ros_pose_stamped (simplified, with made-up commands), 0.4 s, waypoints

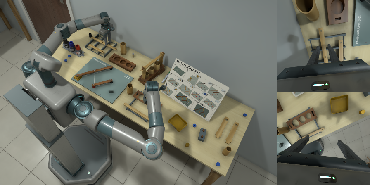R 389 -464 204, 0 0 -100, -50 -87 0, 128. L 768 269 72, -1 -1 -100, -100 -8 1, 36. Base. Camera -244 -871 1534, 44 34 -83, 62 -78 0
right_pose: {position: {x: 0.3891, y: -0.4638, z: 0.2036}, orientation: {x: -0.966, y: 0.258, z: 0.000, w: 0.002}}
right_gripper: {position: 0.1280}
left_pose: {position: {x: 0.7676, y: 0.2693, z: 0.0716}, orientation: {x: 0.734, y: -0.679, z: -0.001, w: 0.005}}
left_gripper: {position: 0.0356}
base: {forward: 0.0000, left: 0.0000, turn_left: 0.000}

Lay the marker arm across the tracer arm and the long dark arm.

right_pose: {position: {x: 0.3888, y: -0.4633, z: 0.2040}, orientation: {x: -0.966, y: 0.258, z: 0.000, w: 0.002}}
left_pose: {position: {x: 0.7687, y: 0.2682, z: 0.0347}, orientation: {x: 0.735, y: -0.678, z: -0.002, w: 0.002}}
base: {forward: 0.0000, left: -0.0002, turn_left: 0.000}
